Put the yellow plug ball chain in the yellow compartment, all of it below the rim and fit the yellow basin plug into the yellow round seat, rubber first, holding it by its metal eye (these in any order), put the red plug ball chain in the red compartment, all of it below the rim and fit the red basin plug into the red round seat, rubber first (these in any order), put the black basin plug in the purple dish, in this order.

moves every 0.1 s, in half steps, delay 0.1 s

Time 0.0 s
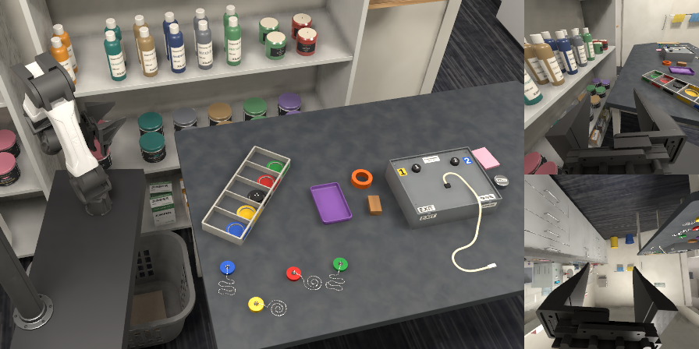C549 R466766315585552507499488599075 L419765535585517550552489415075

hold
L507502490503508505500
L518504472507520512497
L528510452509534519500
L537516436512548524497
L543520423515560529500
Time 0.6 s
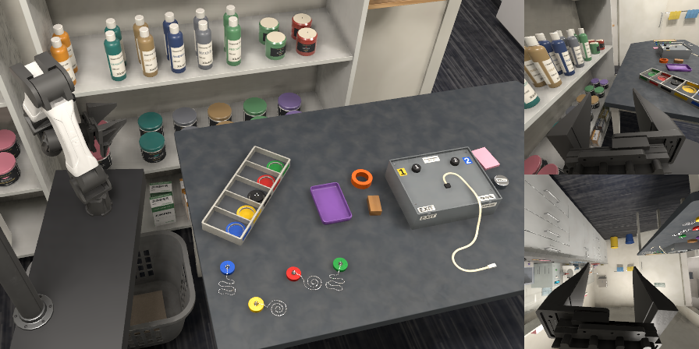C549 R466766315585552507499488599075 L421765533587519545547494412069

L548522412518568532496
L550522404521574537500
L553524401524578540496
L552528405525578543500
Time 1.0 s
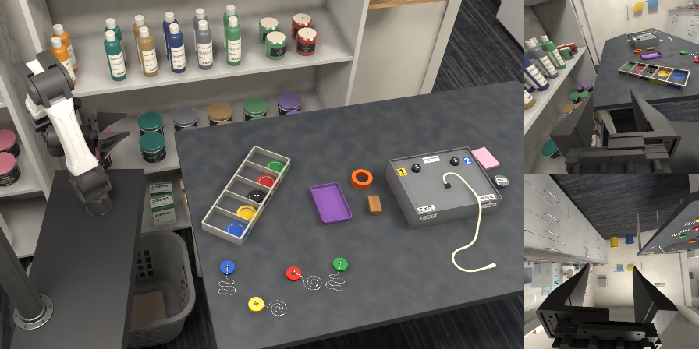C549 R466766315585552507499488599075 L428768523594529519518507402061

L550536410527576543497
L552542417530574542500
L553546423534572541496
L556546428539570540500
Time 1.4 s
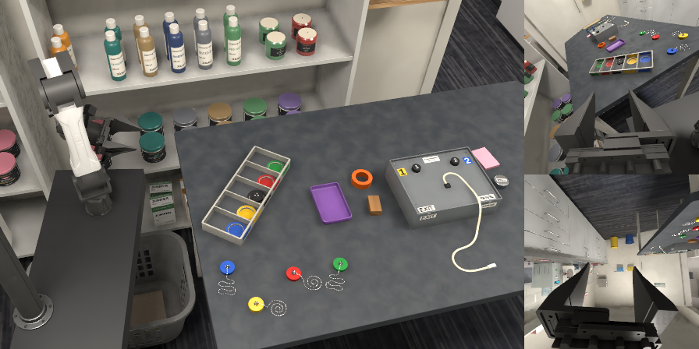C549 R466766315585552507499488599075 L437771509588546487476520405054

L557546431542568537497
L560544436547566534500
L564542441550564531496
L568538444553564527500
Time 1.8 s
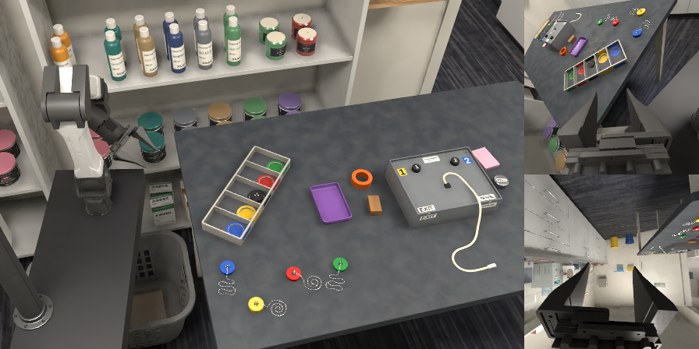C549 R466766315585552507499488599075 L446775496569564466437531429047

L570536445556564522496
L573536440555566518500
L576536438557566512496
L578536437558568508500
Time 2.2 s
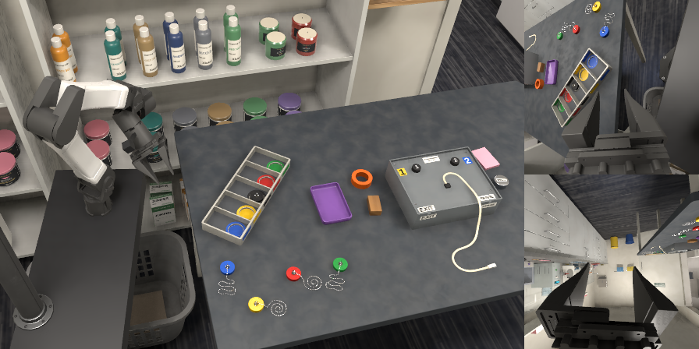C549 R466766315585552507499488599075 L455779483547579460412537469039

L579534435559568504497
L579532433561570498500
L581530434562574495496
L583530434563576489500
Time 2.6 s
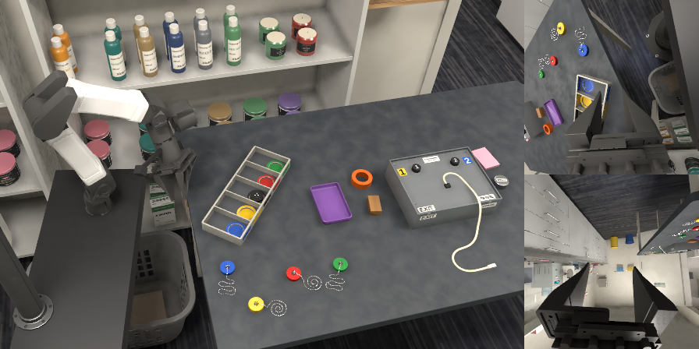C549 R466766315585552507499488599075 L464783471531588463408537510036

L590528432563578484496
L591528428560578479500
L592524426558578477496
L593524422555578474500
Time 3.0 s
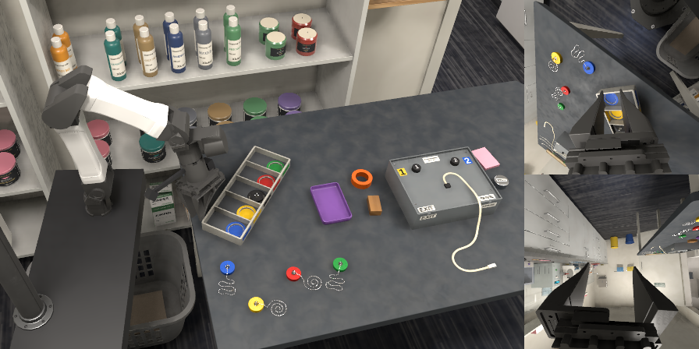C549 R466766315585552507499488599075 L475786458522595476423532556028

L596522419554580470497
L599522416551580467500
L603524407550580464500
L603528400546578461500
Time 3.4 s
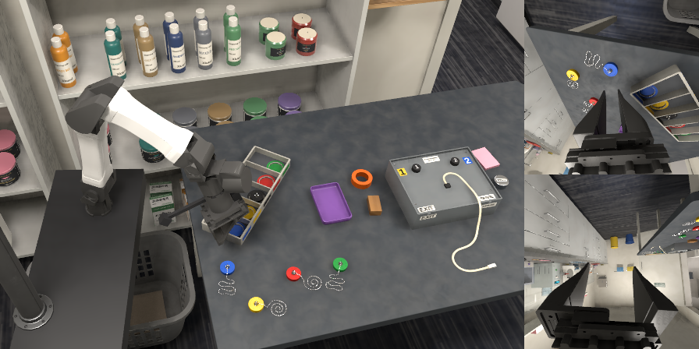C549 R466766315585552507499488599075 L489790441527596490461520590021

L598532397542574462500
L585536404535566464500
L572534414530556469497
L554528432522542475497
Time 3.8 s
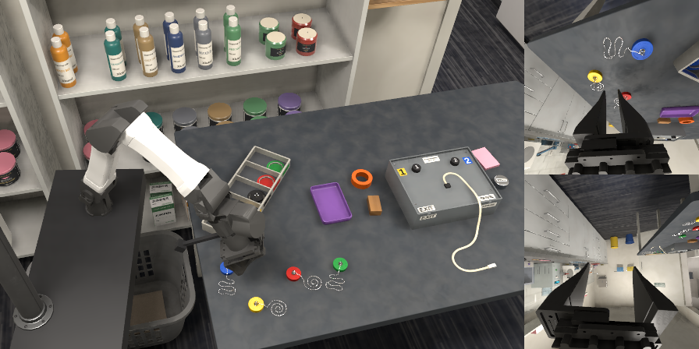C549 R466766315585552507499488599075 L500794426538592495495507600021

L541520449516530480500
L530512469510518486500
hold
hold
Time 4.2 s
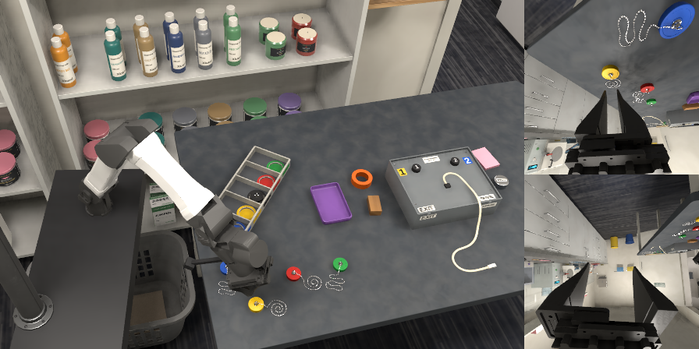C549 R466766315585552507499488599075 L506798416546589495516498599018

hold
L506500500501500496500
hold
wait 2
L506502502
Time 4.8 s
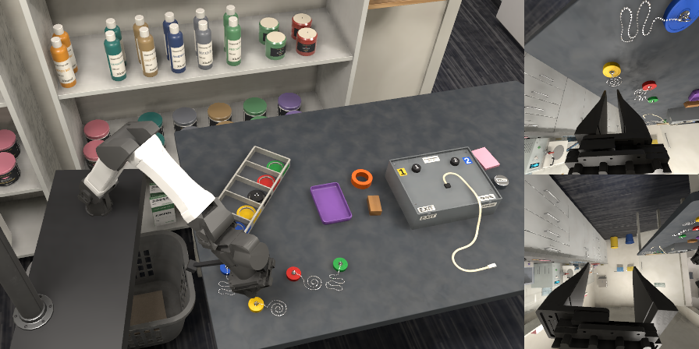C549 R466766315585552507499488599075 L507798416547588495517497599018

L506508500500502500500
L509516498498504499500
L511528497498506501500
L514536496497506503500
L514542496
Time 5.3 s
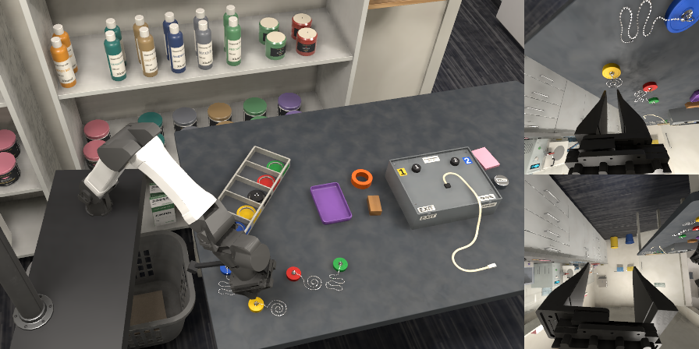C549 R466766315585552507499488599075 L508801416546589495517497598018

L513542497
L511536497498502501500
L509532498499502502500
L505526497
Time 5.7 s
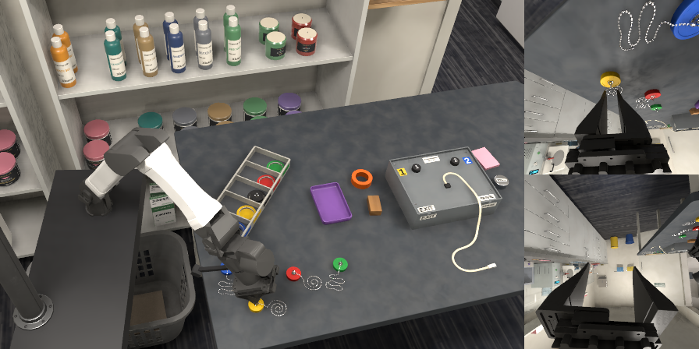C549 R466766315585552507499488599075 L509807417544590495518497598018

L503520497
hold
hold
hold
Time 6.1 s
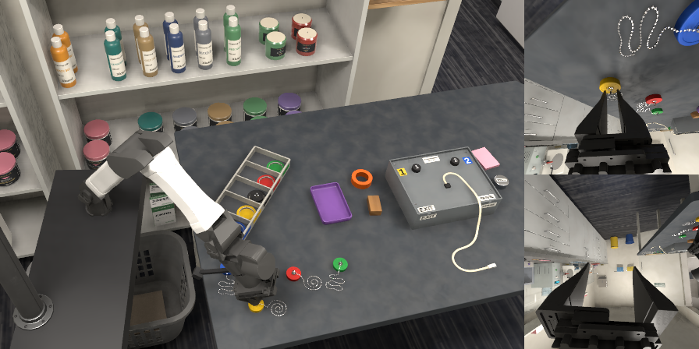C549 R466766315585552507499488599075 L509809417544590495518497598018

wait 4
L501504498498502499482
hold
hold
hold
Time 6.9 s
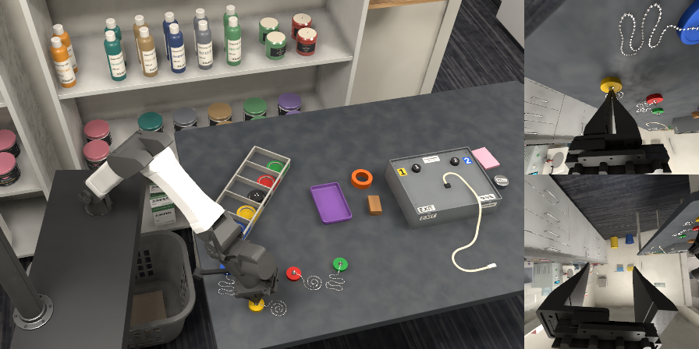C549 R466766315585552507499488599075 L510809417544590494518497598000

hold
hold
L492484506501502502500
L487462511503502503500
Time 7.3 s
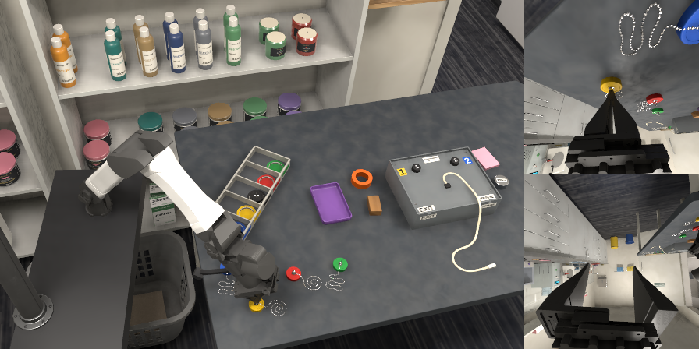C549 R466766315585552507499488599075 L510809417544590494518497598000

L487424511501504502500
L493390509498504499500
L508370508495504495500
L516362509495504495500
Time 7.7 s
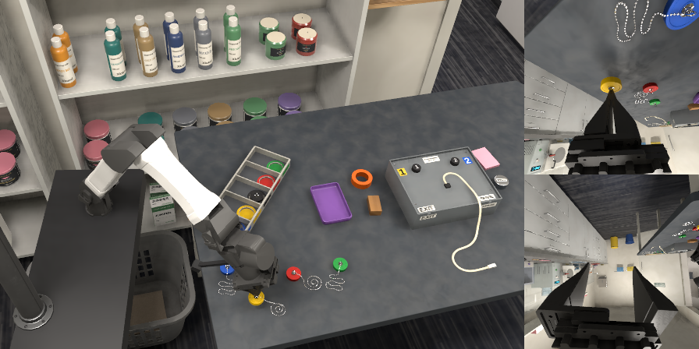C549 R466766315585552507499488599075 L510798417546589493519498598000

L518360509496502493500
L517360507494502492500
L512366503494502490500
L508376502494502490500
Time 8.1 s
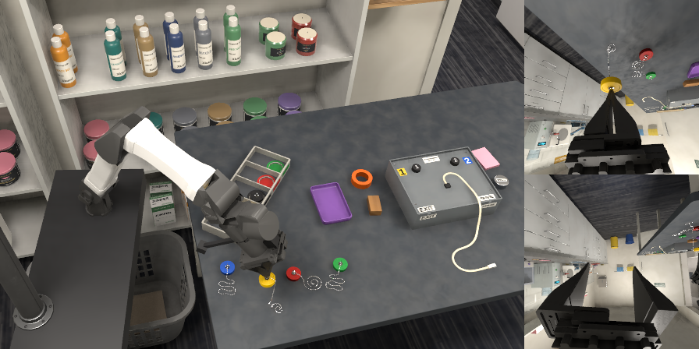C549 R466766315585552507499488599075 L516773417554583488518502598000

L499402504495502495500
L492424508499502498500
L484446514501500502500
L481454517501496502500
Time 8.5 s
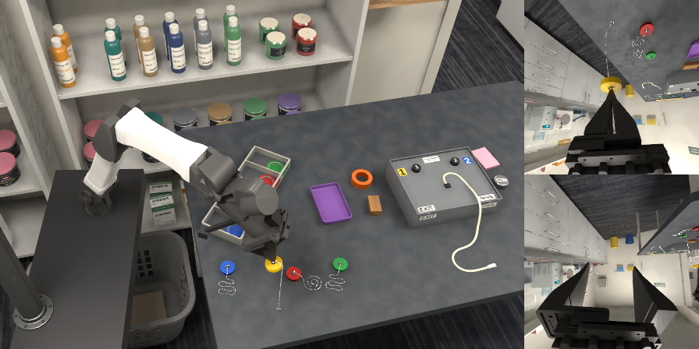C549 R466766315585552507499488599075 L518759416559580486519504598000

L481446522499486502500
L486432527497476497500
L487428538493464494500
L481434551493456496500
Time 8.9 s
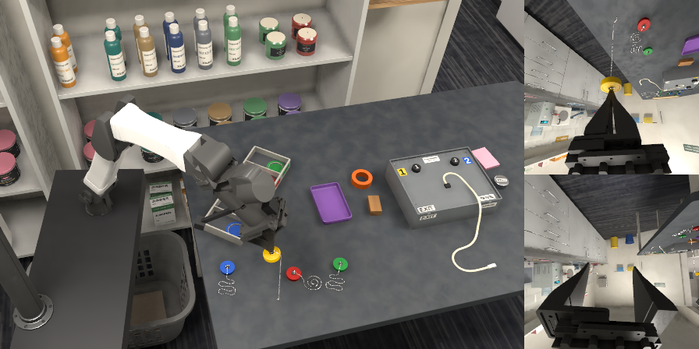C549 R466766315585552507499488599075 L517752418560579487514505599000

L469456566496448501500
L459476578498444506500
L446490595499440510500
L437496611501438511500
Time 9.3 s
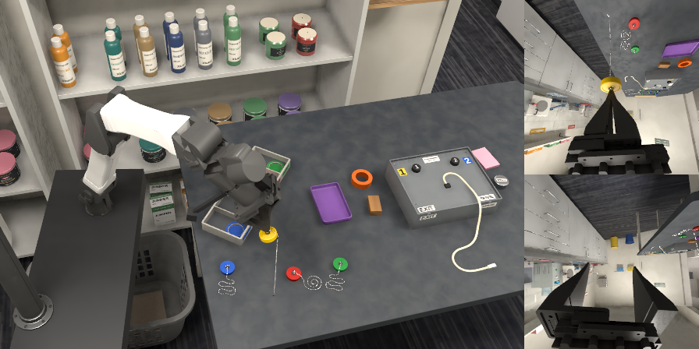C549 R466766315585552507499488599075 L513745427563578499490509599000

L433496627501438511500
L430496636501438511500
L431498641502438509500
L431500641504440509500
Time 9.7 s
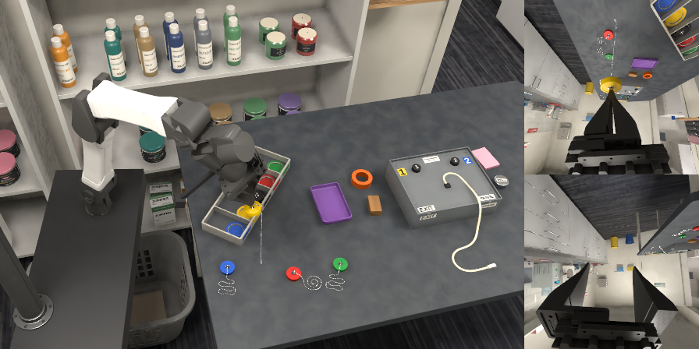C549 R466766315585552507499488599075 L504744446557581516462508592000

L432498639502440509500
L434496637502440507500
L436496632502440507500
L439498620502440507500
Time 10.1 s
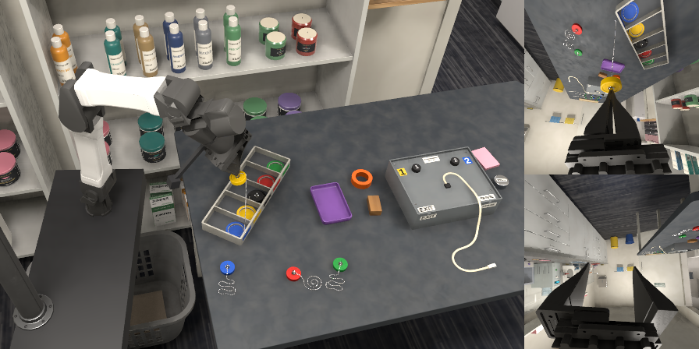C549 R466766315585552507499488599075 L495743466547582531438507578000

L447498606503444505500
L456498589501450504500
L465498573501460502500
L473496559502470501500
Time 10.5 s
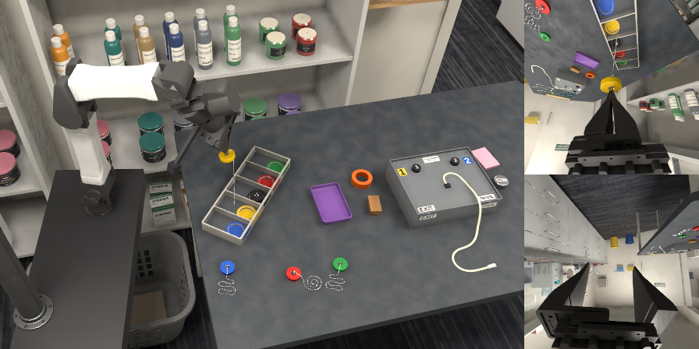C549 R466766315585552507499488599075 L489743480537583542420505560000

L484496541
L495496526501492498500
L500496515
hold
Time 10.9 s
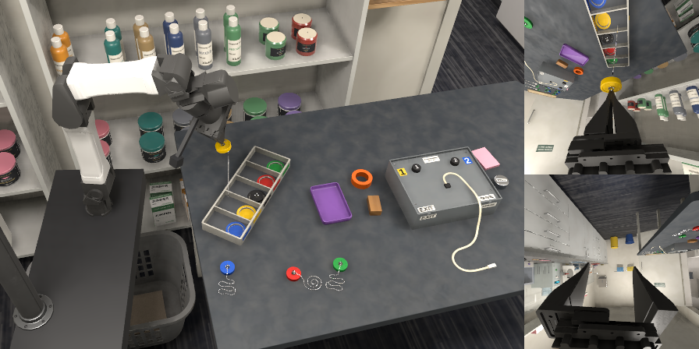C549 R466766315585552507499488599075 L487743485533583545416505553000

hold
hold
hold
hold
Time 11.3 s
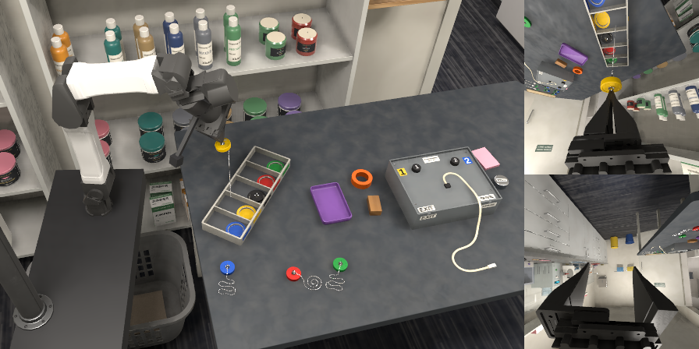C549 R466766315585552507499488599075 L487743486533583545416505553000

hold
hold
hold
hold
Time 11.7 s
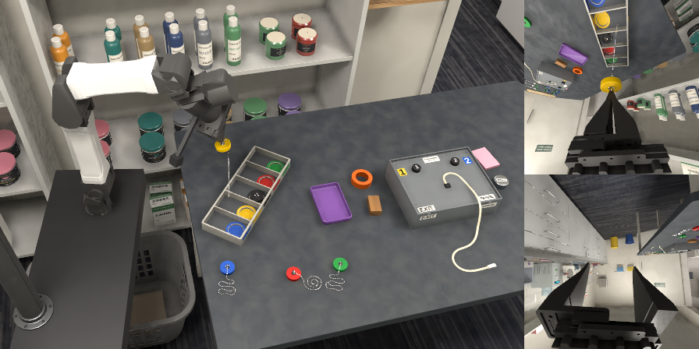C549 R466766315585552507499488599075 L487743486533583545416505553000

hold
hold
hold
hold
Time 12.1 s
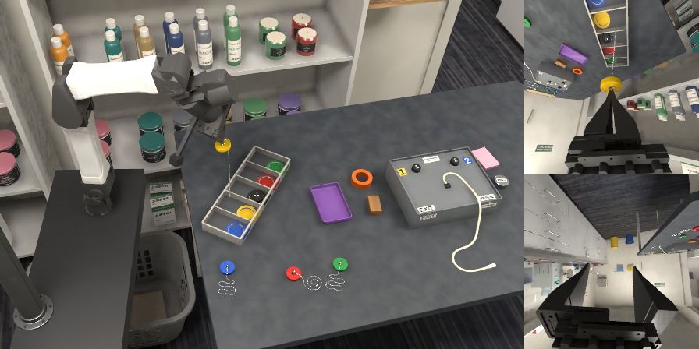C549 R466766315585552507499488599075 L487743486533583545416505553000

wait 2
L508504500499494496500
L515514500500484494500
L516530500500474494500
L516546500498464493500
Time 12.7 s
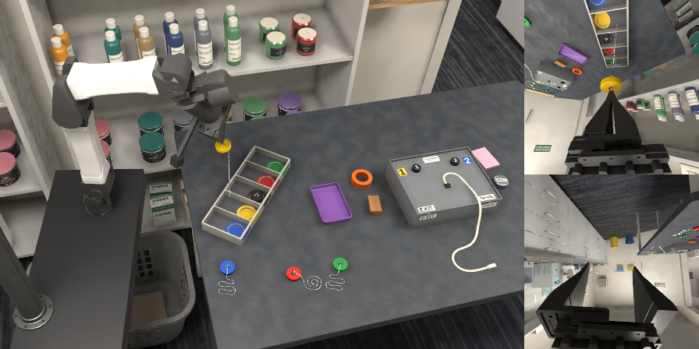C549 R466766315585552507499488599075 L487744485532583545414505551000

L515566500497458495500
L513584497497452497500
L515598498498446499500
L518606497498444501500
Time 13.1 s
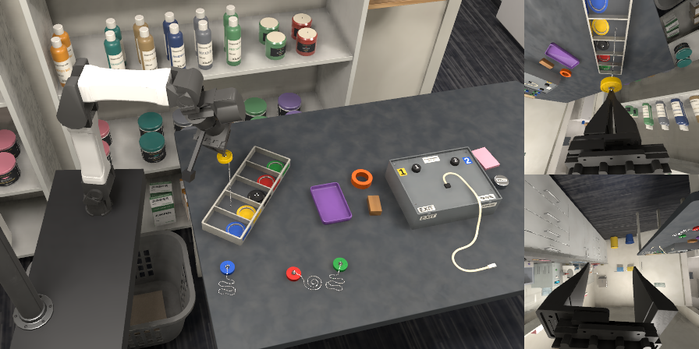C549 R466766315585552507499488599075 L488754485522585548407504537000

L518612497496440501500
L517616499494440500500
L521616500494444500500
L525616499496450501500
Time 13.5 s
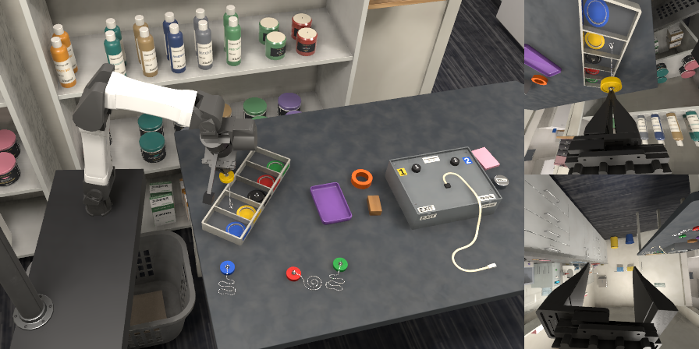C549 R466766315585552507499488599075 L488773485502586551400497509000

L528614504496458501500
L527610506496466501500
L529598508496474499500
L534584505497482497500
